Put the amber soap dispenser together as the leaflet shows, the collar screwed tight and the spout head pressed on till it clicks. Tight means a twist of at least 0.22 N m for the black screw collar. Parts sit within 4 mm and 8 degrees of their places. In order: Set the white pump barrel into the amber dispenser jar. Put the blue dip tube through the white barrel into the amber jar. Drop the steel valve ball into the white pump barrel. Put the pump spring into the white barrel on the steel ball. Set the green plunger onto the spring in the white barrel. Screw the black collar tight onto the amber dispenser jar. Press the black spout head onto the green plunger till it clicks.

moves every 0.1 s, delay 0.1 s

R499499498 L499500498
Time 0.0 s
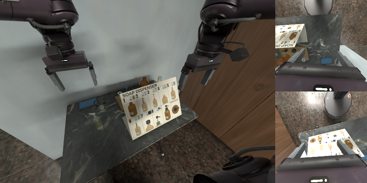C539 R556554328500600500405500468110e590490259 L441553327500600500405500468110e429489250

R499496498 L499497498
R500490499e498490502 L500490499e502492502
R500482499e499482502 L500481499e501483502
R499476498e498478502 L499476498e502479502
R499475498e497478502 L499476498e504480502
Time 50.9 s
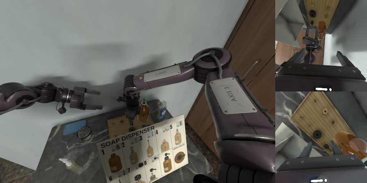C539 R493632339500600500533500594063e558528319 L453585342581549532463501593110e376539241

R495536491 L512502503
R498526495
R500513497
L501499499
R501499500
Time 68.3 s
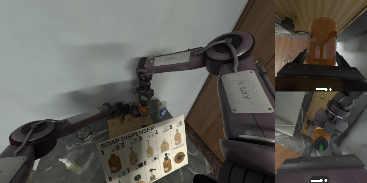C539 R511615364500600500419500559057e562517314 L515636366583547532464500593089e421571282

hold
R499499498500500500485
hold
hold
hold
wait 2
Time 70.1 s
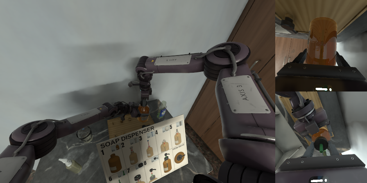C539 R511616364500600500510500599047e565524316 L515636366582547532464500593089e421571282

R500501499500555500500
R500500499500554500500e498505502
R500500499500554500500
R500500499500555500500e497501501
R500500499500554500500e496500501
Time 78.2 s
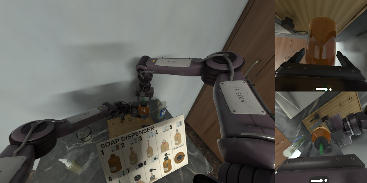C539 R511616364500600500401500513062e567530318 L515636366583547531464500593110e421571282

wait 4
L499499498
hold
L499499498
hold
R499497498 L498499498
R499485496500495500500 L489498494
R499473494500489500497e497482494 L478496490
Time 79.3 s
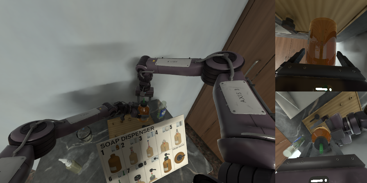C539 R511616364500600500401500513062e567530318 L514636365583547531464500593110e420571282

R499470487501481500500e498472489 L466493486e473491490
R500475481500474500500e501473488 L461491483e469488487
R501482479500473500500e503482490 L461484484e468486485
R501490480500475500496 L465477485e470485484
R501497481500476499500 L471472487e474482484
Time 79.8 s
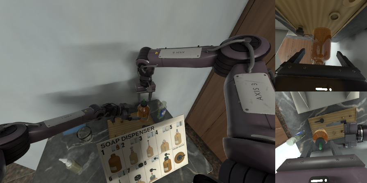C539 R511603358500600500403500475059e570518313 L498632359582547532464500593110e405565276

R500500482500477500500 L477471490e480483486
R500504483500477500500 L482477492e486485488
R501508485500475500500 L487483493
R501512486500472500500 L493491496
R500515487500470500496
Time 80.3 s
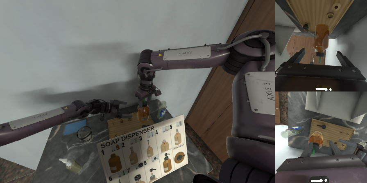C539 R511605349500600500425500434057e573516310 L485619354582547531464500593110e393556268

R500517489500469500500
R500518490500469500494
R500518491500468500500e498509505
R500518493500468500500e497509506
R501519493500468500500e498512507
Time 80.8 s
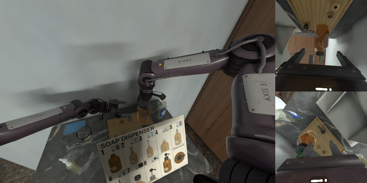C539 R511614343500600500475500403051e574518311 L485618354583547531465500593110e393556268

R500519494500468500497e498515508
R500520495500469500500e497513507
R500521496501468500500e497515507
R500523496501468500500e496517508
R500525496500468500497e497521509
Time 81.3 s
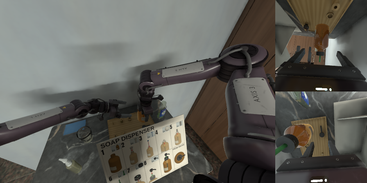C539 R511625341500600500535500406048e574525315 L485618354583547531464500593110e393556268

R500526497500470500500
R501528497500472500500
R500526498500477500500e494515506
R500521498501484500500e498517505
R500512499501492500500e500511503
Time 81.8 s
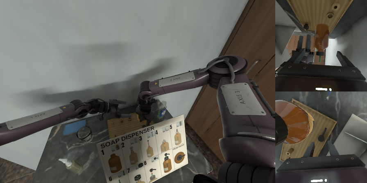C539 R511640340500600499578499438045e572534318 L485618354583547531464500593110e393556268

R500503499
hold
hold
R500508499
R501516499
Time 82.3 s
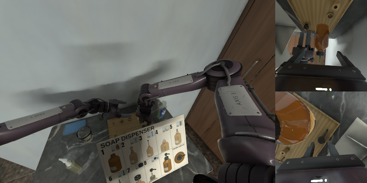C539 R511644340500600500583500444045e572537319 L485618354583547531464500593110e393556268

R501518499
R500516499
R500509499
R500502499
hold
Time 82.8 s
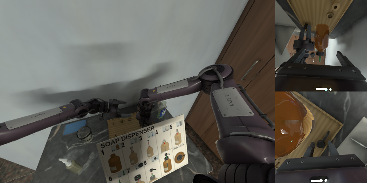C539 R512652340500600500582500443045e571541320 L485618354583547531464500593110e393556268

R500499499500500500478
hold
hold
hold
hold
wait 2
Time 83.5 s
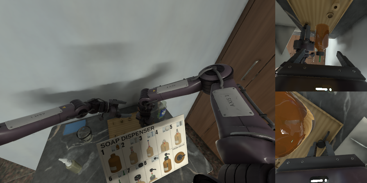C539 R512652340500600500582500443028e571541320 L485618354583547531464500593110e393556268

R500499499500500500492
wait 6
R500484500
R500468500
R500455499
R501448500e507476492
R500445503e505473491
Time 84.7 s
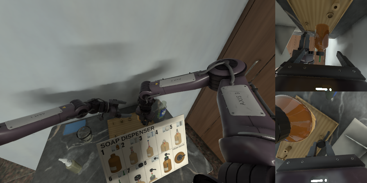C539 R512637340500600500583500444028e574536318 L485618354583547531465500593110e393556268

R499445505e502475491
R499447509e500477491
R500448513500501500500e494473490
R499450519e488471490
R498454525e480471491
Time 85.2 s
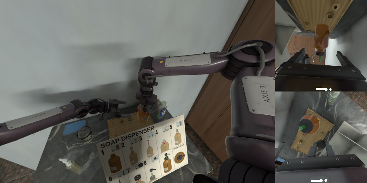C539 R512608346500600500582500443028e576521312 L485618354583547531465500593110e393556268

R498467533e473478495
R499480537e471489501
R499497530e476501506
R500509520
R501509509
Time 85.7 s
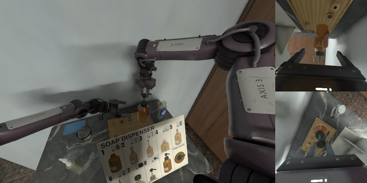C539 R511597363500600500582500443028e565512310 L485618354583547531464500593110e393556268

hold
R500500498
hold
hold
hold
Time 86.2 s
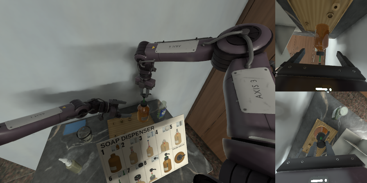C539 R511598365500600500582500443028e564513311 L485618354583547531464500593110e393556268

R500501498
R500503497
R500504498
R500504498
R500505498
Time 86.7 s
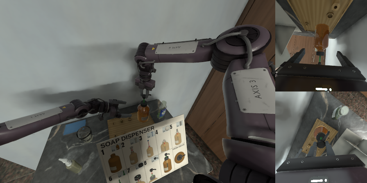C539 R511600364500600500582500443028e564514312 L485618354583547531464500593110e393556268

R500506499
R500506499
R500508498
R501511499
R501512499
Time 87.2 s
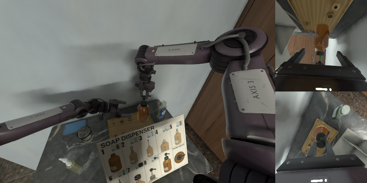C539 R511602365500600501582500443028e564515313 L485618354583547531464500593110e393556268

R501514499
R501516499
R502516499
hold
R502508498
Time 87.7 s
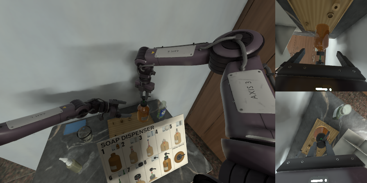C538 R511604365500600501582501443029e564516314 L485618355583547531465500593110e393556269

R502504498
R501498499
R501493498
R501489498
R500488498
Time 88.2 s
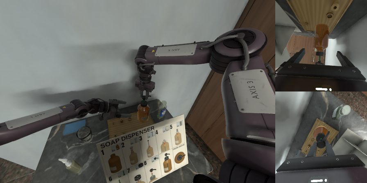C539 R511602364500600500582500443028e564516312 L485618354583547531464501593110e393556267

R500492498
hold
hold
hold
R500501498
R500504498
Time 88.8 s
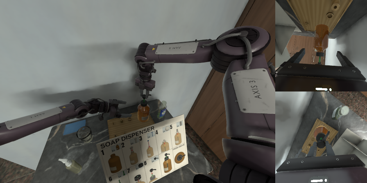C539 R511600364500600500582500443028e564515312 L485618354583547531464500593110e393556267

R500505498
R500505499500500500522
R500505499
hold
hold
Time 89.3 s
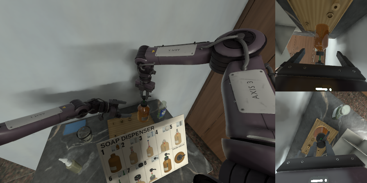C539 R511603364500600500582500443028e564516313 L485618354583547531464500593110e393556268

hold
hold
R500497499
R500488499
R500477498e493489495
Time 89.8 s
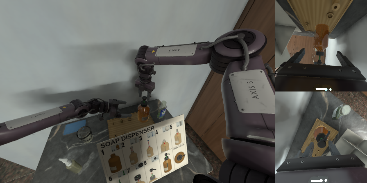C539 R511603364500600500582500443050e564516313 L485618354583547531464500593110e393556268

R500467498e491484492
R500460498e489483491
R500459498e486480488
R500463499e484480487
R500470499e485486490
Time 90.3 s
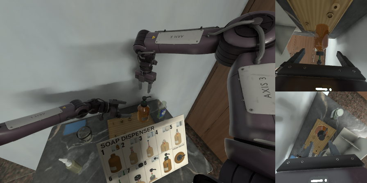C539 R511585364500600500582500443050e561507307 L485618354583547531464500593110e393556268

R500479498e487490493
R500489499e490495497
hold
hold
hold
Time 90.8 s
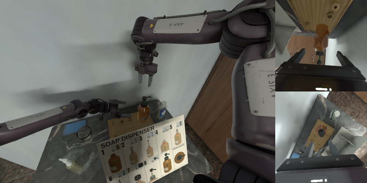C539 R511576364500600500582500443050e558502303 L485618354583547531464500593110e393556268

hold
hold
hold
R501500497
hold
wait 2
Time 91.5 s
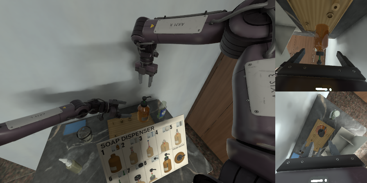C539 R511576364500600500582500443050e558502303 L485618354583547531464500593110e393556268

hold
hold
hold
hold
hold
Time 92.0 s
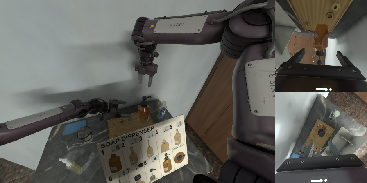C539 R511576364500600500582500443050e558502303 L485618354583547531464500593110e393556268

hold
hold
hold
hold
hold
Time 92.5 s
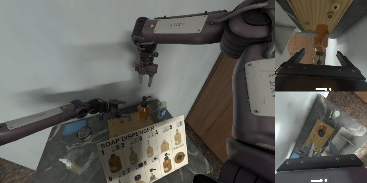C539 R511576364500600500582500443050e558502303 L485618354583547531464500593110e393556268

done
